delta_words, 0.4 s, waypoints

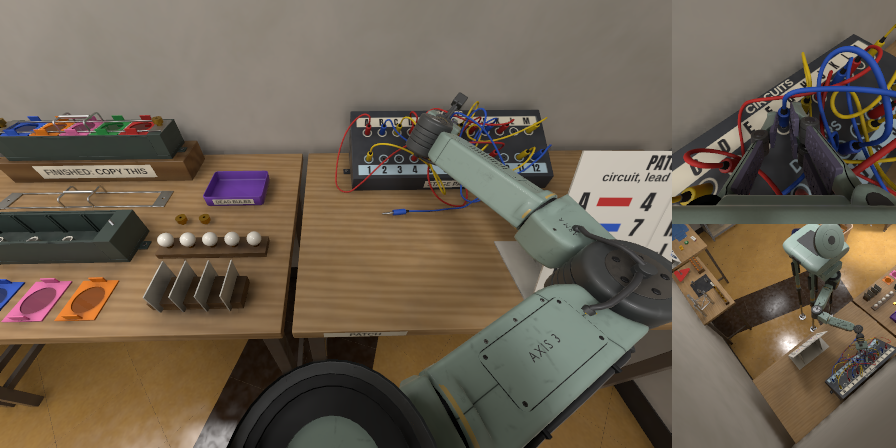R 304 334 689, 48 30 83, 77 32 -56, 15. Base. Head -2 47. Camera 1312, 0 73 68, 100 0 0

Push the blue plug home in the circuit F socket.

R right 1 down 17 away 7 tipaway 0 close 14 B500500500
